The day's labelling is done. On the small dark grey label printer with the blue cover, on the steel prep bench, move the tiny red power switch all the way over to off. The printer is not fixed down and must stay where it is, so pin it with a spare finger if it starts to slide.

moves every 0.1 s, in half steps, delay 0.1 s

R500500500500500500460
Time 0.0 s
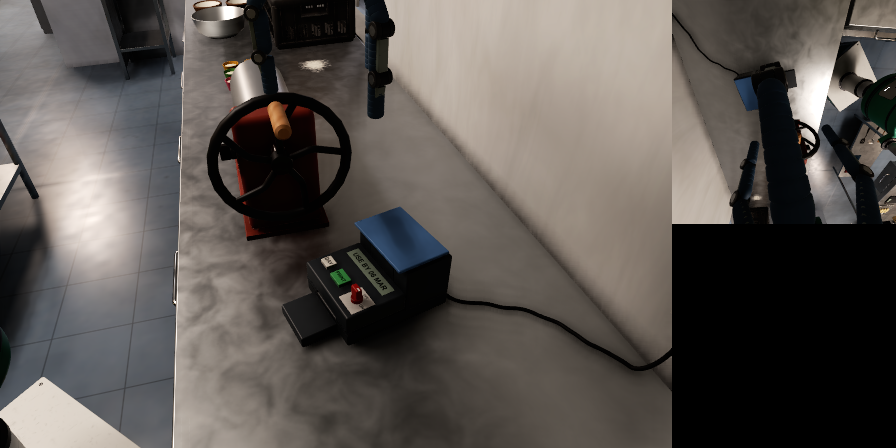C538 R497550375500600500447500415128e373449373

R500508500500500500460
R501524498500500500460
R503546495
R503566495
R503582495500502500460
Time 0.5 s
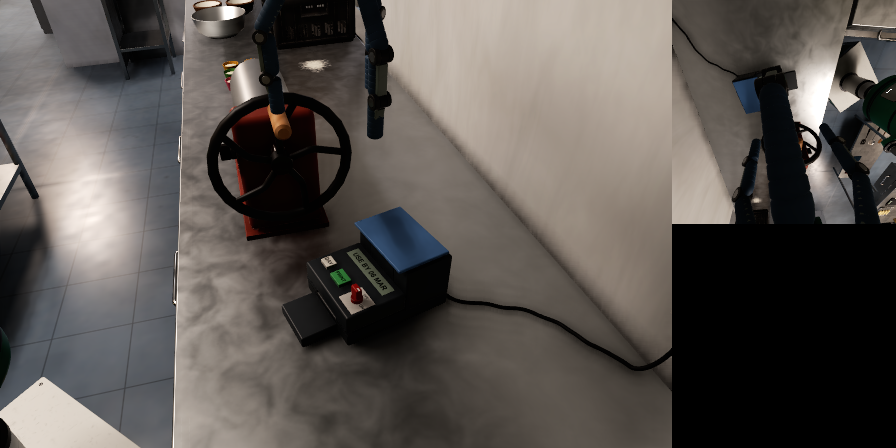C538 R498557375500600500447500415111e374450373

R503590495500502500460
R505596495500502498460
R503598495500500498460
R501596496500500500460
R503594495500502500464
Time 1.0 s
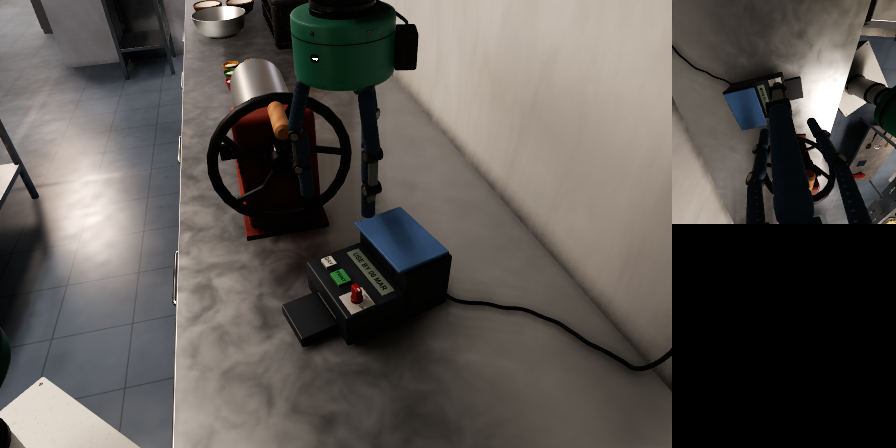C538 R499584373499600500446500416057e383457372

R503590497
R501580498
R500562498
R500550500
R500532500
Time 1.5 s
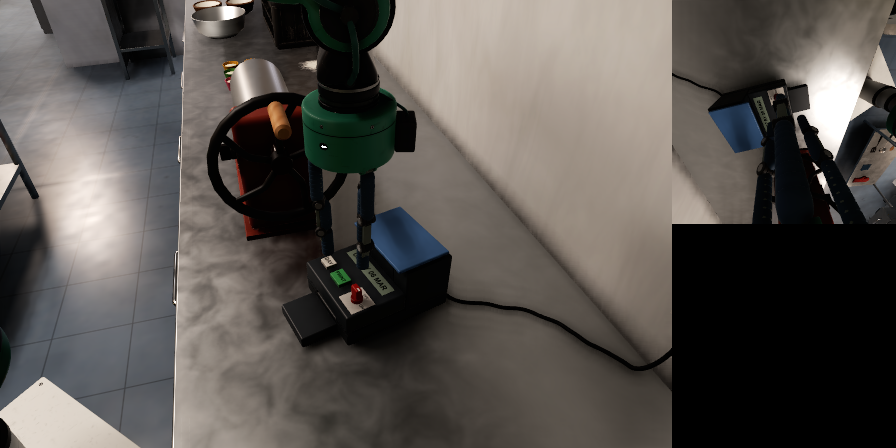C538 R499603373499600500445499416044e390462372

R500518500
R500508500
hold
hold
R500502500500500500486
R503516503
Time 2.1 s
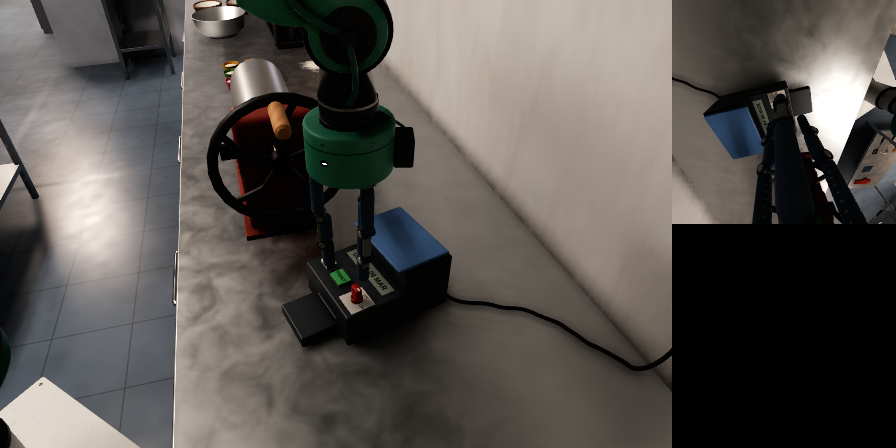C538 R499607373500600500445500416044e392464372

R506532507
R507546511
R505554511
R504552509501498498500
R503548505
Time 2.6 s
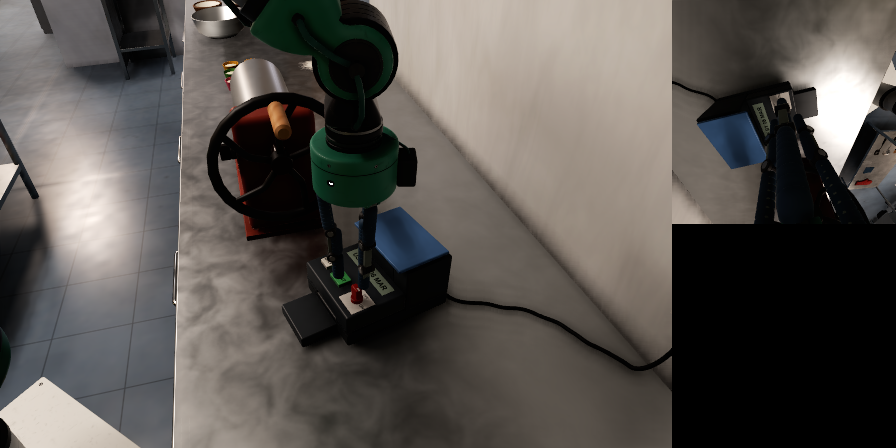C538 R501616375499600500445499416030e397468373

R502534501
R500524500
R500514500
R498508500
hold
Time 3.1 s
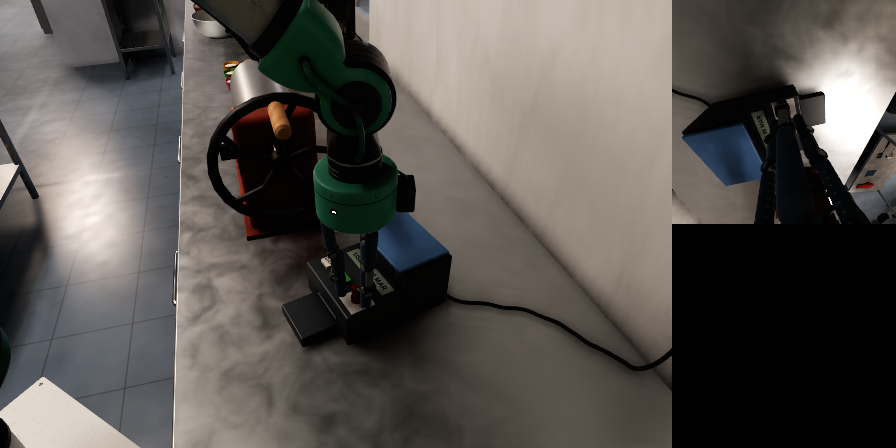C538 R501624375500600500446500416030e400472373

hold
hold
R500500500
R500500500500500500470
hold
hold
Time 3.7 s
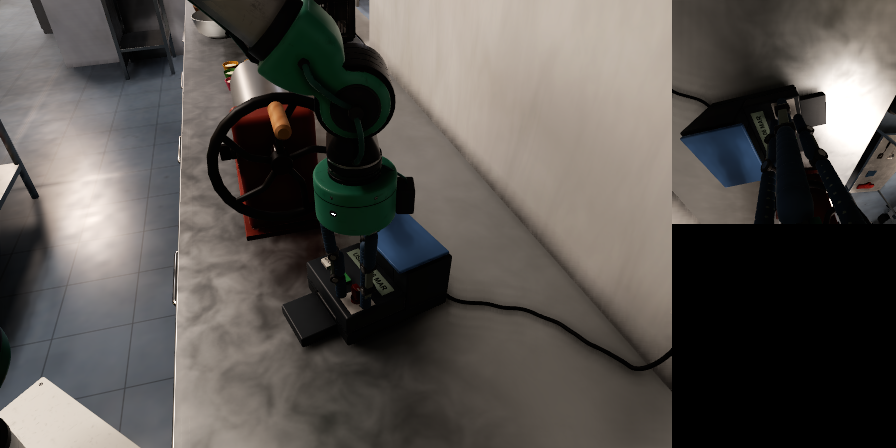C538 R501625376500600500446500416030e400472373

hold
hold
hold
R500498500500498500500
R500500500500484500500
R500502500500466500500
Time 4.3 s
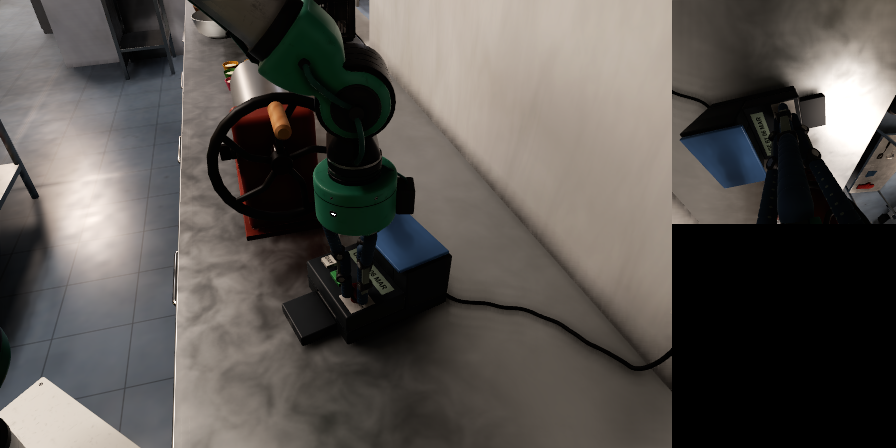C538 R501625375500600500446500416013e401472373

R500504502500442500500
R500504502500420500500
R500504502500404500500
R500504502500398500500
R500504502500396500500
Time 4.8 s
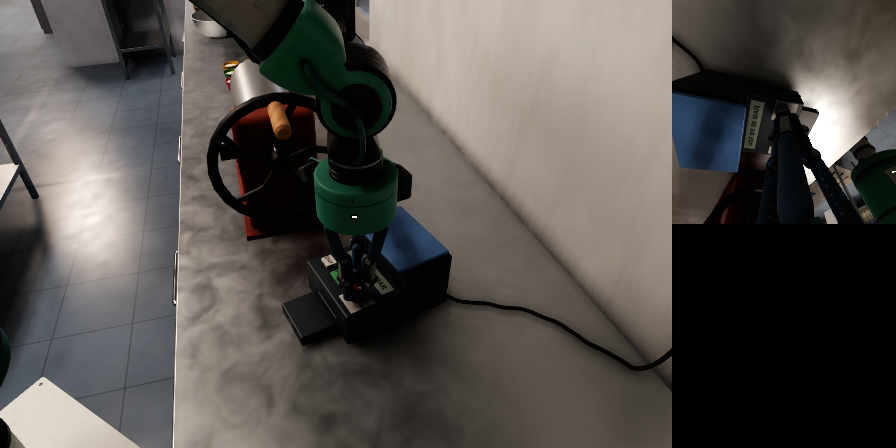C538 R501625376500600500500500400013e401472373

R500504502500398500500
R500504502500404500500
R500504502500412500500
R500504500500430500500
R500504500500450500500
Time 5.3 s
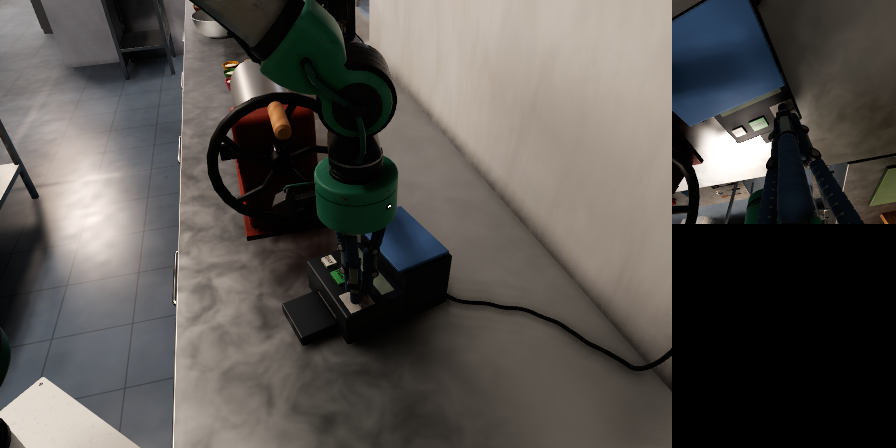C538 R501625376500600500577500436013e401472374

R500504500500472500500
hold
hold
R500500500500500500500
hold
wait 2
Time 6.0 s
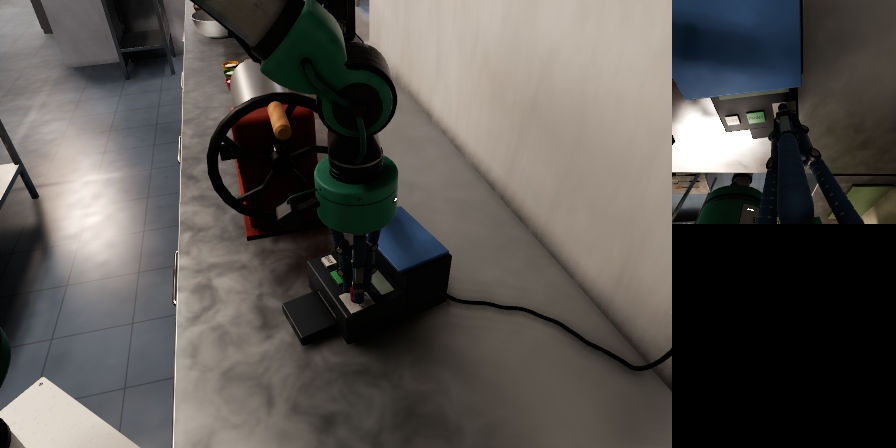C538 R501625376500600500589500455013e401472374

R500500500500500500525
hold
R500502498500498500500
hold
hold
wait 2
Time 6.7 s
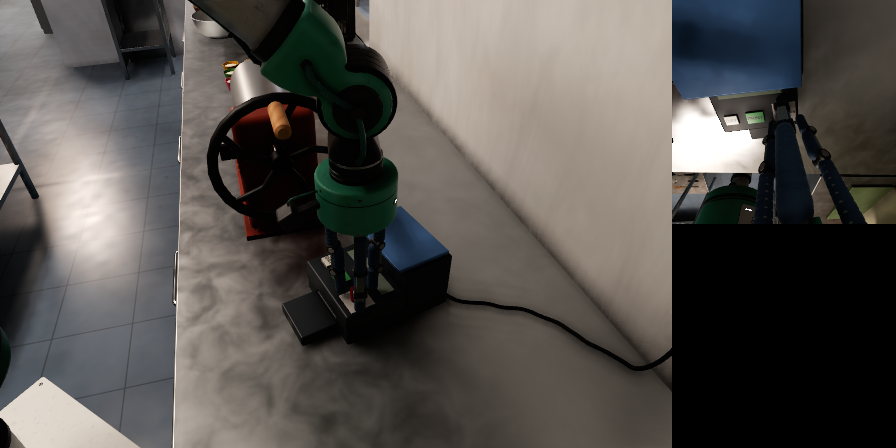C538 R501625376500600500590500456038e401473374

R500498500
hold
R500498500
R500498500
R500496500
R500494500
R500484500
R500470500
R500444500
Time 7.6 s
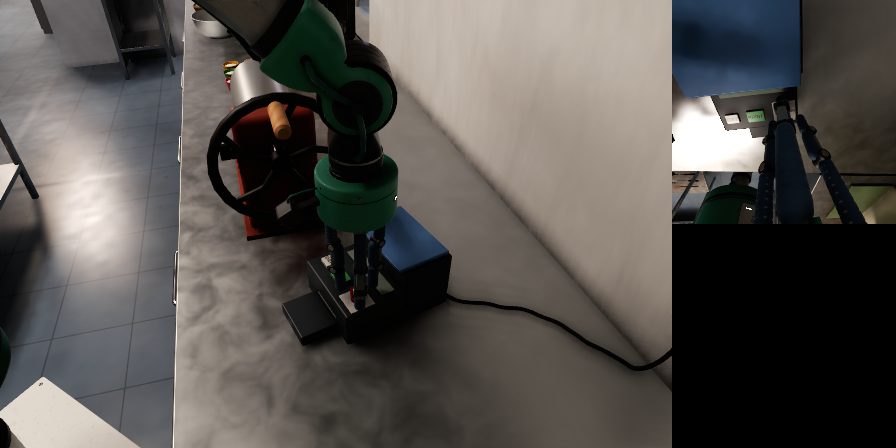C538 R501624376500600500590500456038e400472374

R500420500
R500402500
R498396500
R500400500
R498414500
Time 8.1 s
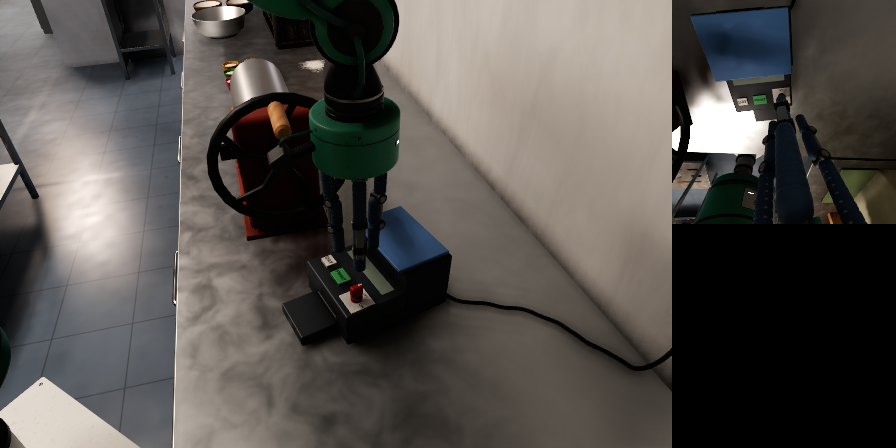C538 R501603376500600500590500456038e391464373

R500438500
R500460500
R500480500
hold
hold
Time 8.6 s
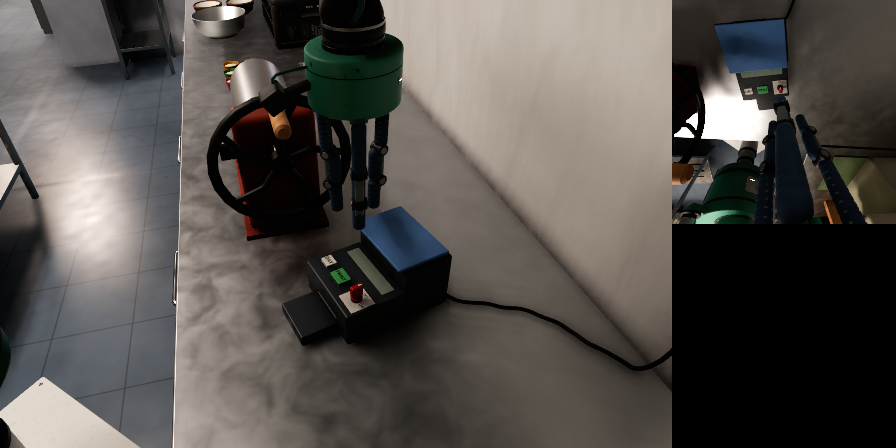C538 R501588376500600500590500456038e386459373

hold
hold
hold
hold
hold
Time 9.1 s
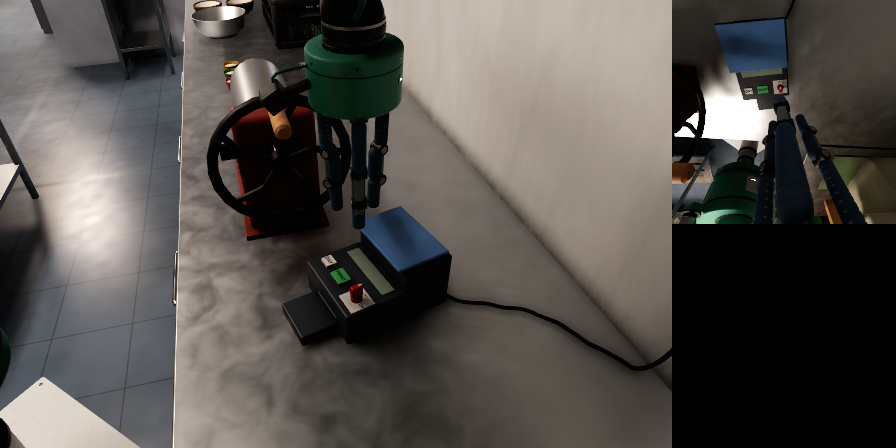C538 R501588376500600500590500456038e386459373

hold
hold
hold
hold
hold
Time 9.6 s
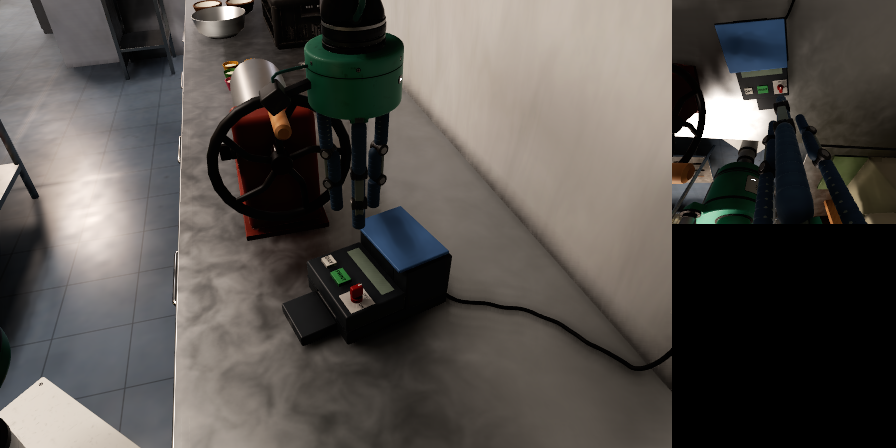C538 R501588376500600500590500456038e386459373

done
